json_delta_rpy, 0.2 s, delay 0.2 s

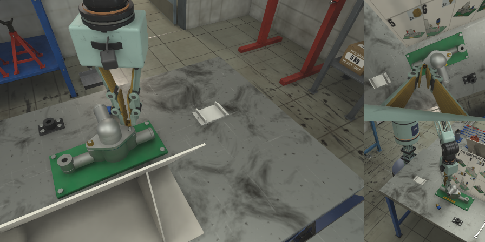R 839 -547 116, 1 0 -100, 87 -49 1, 12. Camera 923 -121 538, -33 -60 -73, -88 47 2

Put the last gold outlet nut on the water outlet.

{"arm": {"position": {"x": -0.1, "y": 0.2, "z": -5.4}, "grip": 0.00}}
